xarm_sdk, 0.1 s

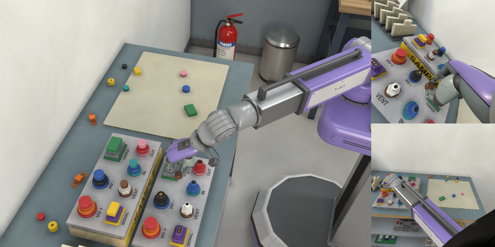R 507 552 130, 0 -1 -100, 94 34 0, 1, tips 15 33 122, 16 65 123, 7 33 70, -8 29 64, -17 31 57. Base. Camera 230 1204 1086, 25 -64 -72, -93 -38 1
arm.set_servo_cartesian([507.2, 552.3, 130.1, -179.9, 0.5, 109.9])
arm.set_gripper_position(11)
arm.move_thumb(15.2, 32.7, 121.7)
arm.move_index(15.7, 65.0, 122.6)
arm.move_middle(6.8, 32.8, 70.2)
arm.move_ring(-7.8, 28.7, 64.5)
arm.move_little(-17.1, 30.8, 56.7)
base.move(0.0, 0.0, 0.0)

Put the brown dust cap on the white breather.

arm.set_servo_cartesian([469.7, 590.1, 121.0, -179.9, 0.1, 110.4])
arm.set_gripper_position(0)
arm.move_thumb(17.0, 46.1, 116.9)
arm.move_index(17.5, 52.0, 119.6)
arm.move_middle(6.7, 32.8, 69.8)
arm.move_ring(-8.2, 28.9, 64.0)
arm.move_little(-16.6, 30.8, 57.2)
base.move(-0.1, 0.0, 0.0)
